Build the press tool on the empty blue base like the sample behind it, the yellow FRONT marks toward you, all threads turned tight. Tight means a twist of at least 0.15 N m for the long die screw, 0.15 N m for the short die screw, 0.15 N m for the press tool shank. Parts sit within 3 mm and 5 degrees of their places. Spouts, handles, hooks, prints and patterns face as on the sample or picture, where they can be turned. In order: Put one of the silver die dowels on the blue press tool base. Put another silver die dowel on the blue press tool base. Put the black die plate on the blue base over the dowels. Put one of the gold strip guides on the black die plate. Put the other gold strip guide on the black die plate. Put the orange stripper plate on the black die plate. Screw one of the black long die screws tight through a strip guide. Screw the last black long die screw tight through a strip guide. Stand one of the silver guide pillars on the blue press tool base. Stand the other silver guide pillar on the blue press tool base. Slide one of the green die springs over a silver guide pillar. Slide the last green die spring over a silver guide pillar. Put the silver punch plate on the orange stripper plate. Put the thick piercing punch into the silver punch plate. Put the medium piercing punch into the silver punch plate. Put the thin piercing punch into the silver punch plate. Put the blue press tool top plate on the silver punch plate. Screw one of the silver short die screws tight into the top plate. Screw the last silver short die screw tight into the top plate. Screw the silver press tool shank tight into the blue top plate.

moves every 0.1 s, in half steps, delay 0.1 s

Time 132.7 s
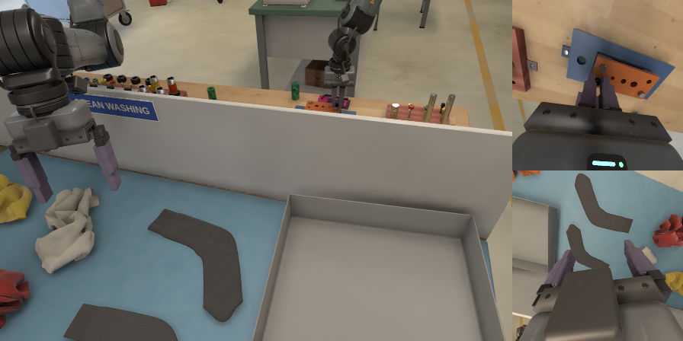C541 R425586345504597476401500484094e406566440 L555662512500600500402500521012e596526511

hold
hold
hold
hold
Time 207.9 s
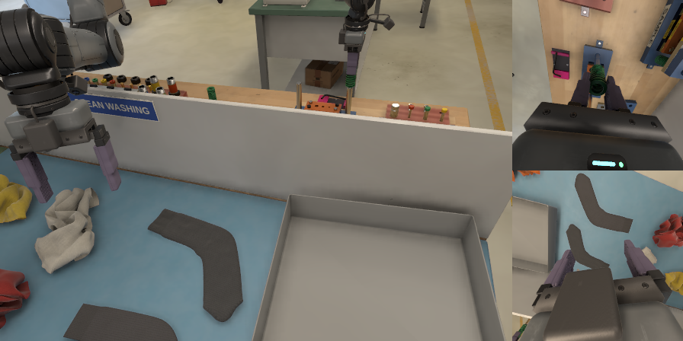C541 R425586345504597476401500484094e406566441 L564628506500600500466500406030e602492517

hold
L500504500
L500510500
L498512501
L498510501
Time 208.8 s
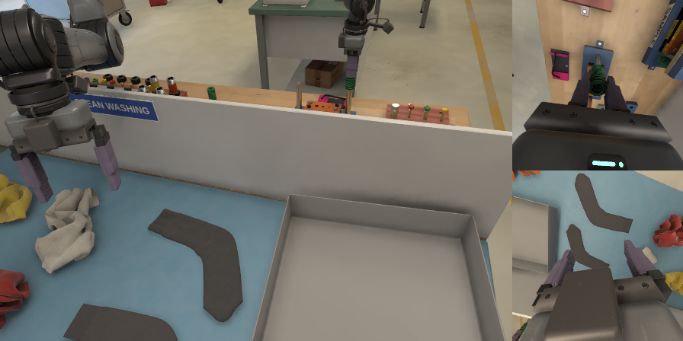C541 R425586345504597476401500484094e406566441 L564631506500600501466501406030e602494517

hold
hold
L500510500
L500524500
L500536500
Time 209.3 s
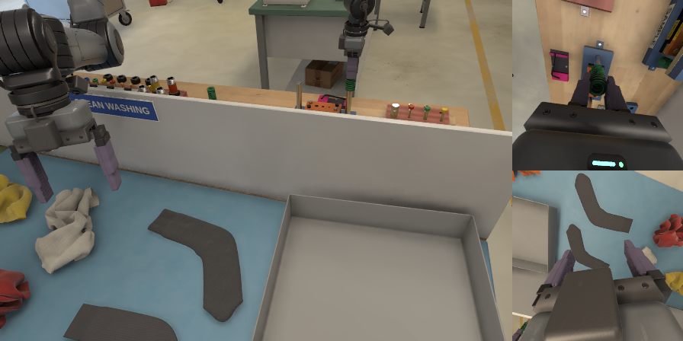C541 R425586345504597476401500484094e406566441 L564632506500600500466500406030e602495516

L500544500
L500548500
L500548500
L500546500
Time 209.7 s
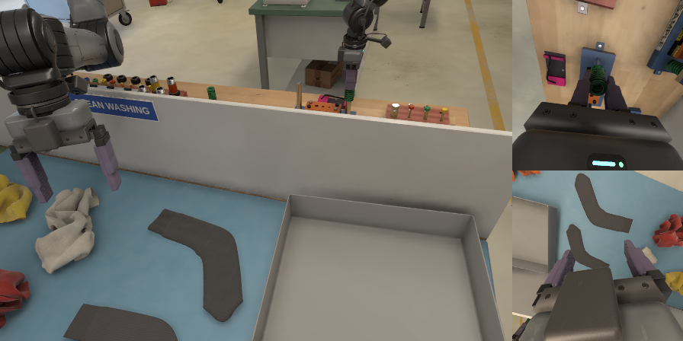C541 R425586345504597476401500484094e406566441 L564642506500600500466500406030e602504513

L500548500
L500548500
L500546500e491542482
L500538500
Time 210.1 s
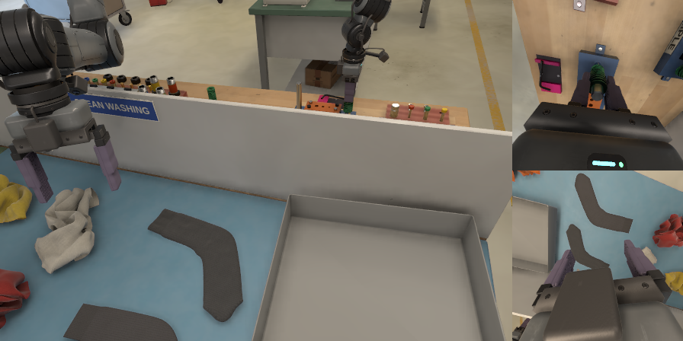C541 R425586345504597476401500484094e406566441 L564653506500600501466500406030e600514511

L500530500
L501522502
L500514500
L500508500
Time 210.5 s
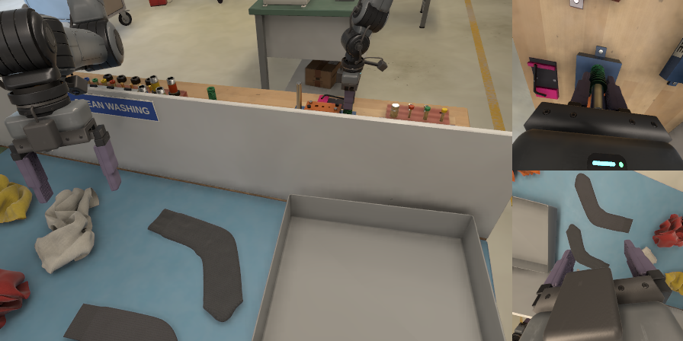C541 R425586345504597476401500484094e406566441 L564660506500600501466500406030e599521508

L500504500
hold
hold
L500502500
L500500500500500500510
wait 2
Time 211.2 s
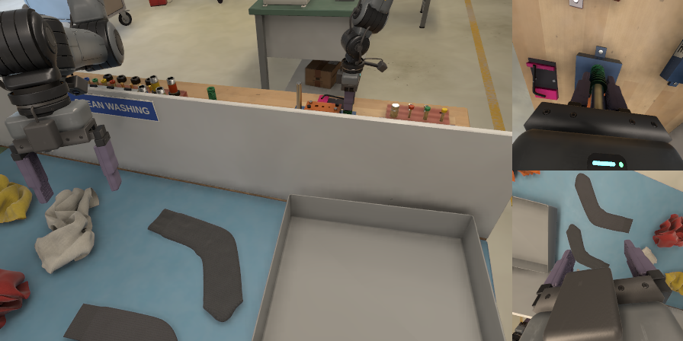C541 R425586345504597476401500484094e406566441 L564660506500600500466500406030e598521508

hold
hold
L500500500
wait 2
L500486500
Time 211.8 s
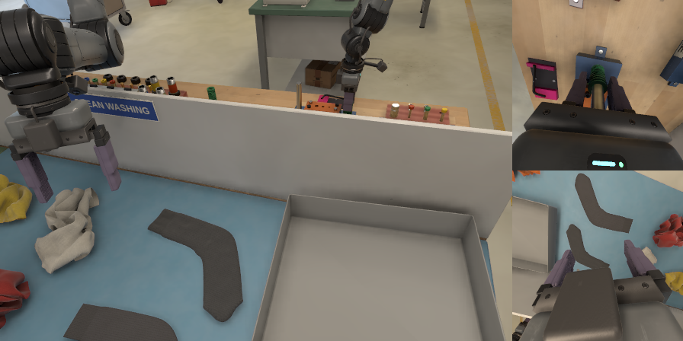C541 R425586345504597476401500484094e406566440 L564660506500600500466500406040e598521508

L500470500
L498446501
L492426503500496500500
L479418512500488500500
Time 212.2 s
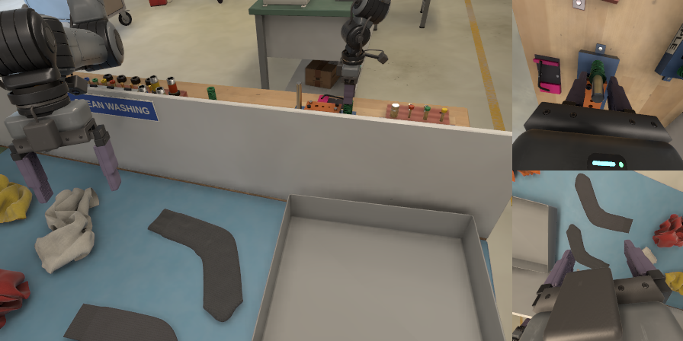C541 R425586345504597476401500484094e406566441 L563651506500600500467500406040e600515510

L459422519500478500508
L435444531500464500500
L416466539500454500500
L404488546500450500500
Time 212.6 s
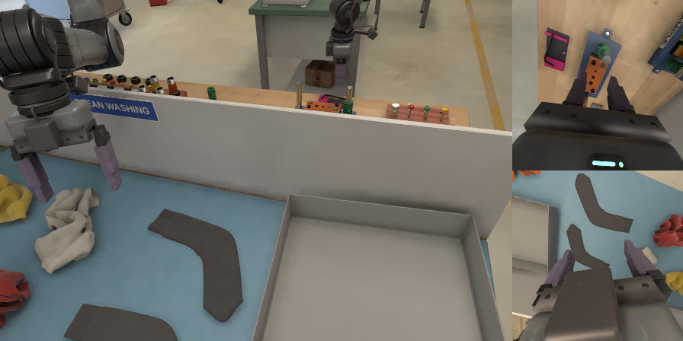C541 R425586345504597476401500484094e406566441 L553637511500600500487500401040e602505514

L401502545500446500500
L399510547500444500500e473594498
L399510547500446500500e461602503
L399510547500446500500e450606514
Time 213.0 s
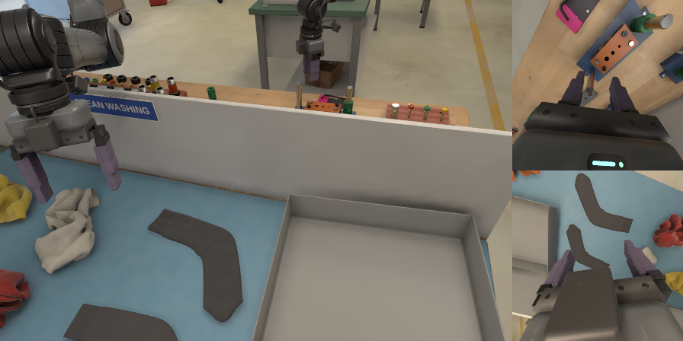C541 R425586345504597476401500484094e406566441 L531637521500600500528500404048e598520514

L399510547500446500500e437606524
L402510547500446500500e425602534
L402508544499446498500e414596543
L401508545499446498500e404586550
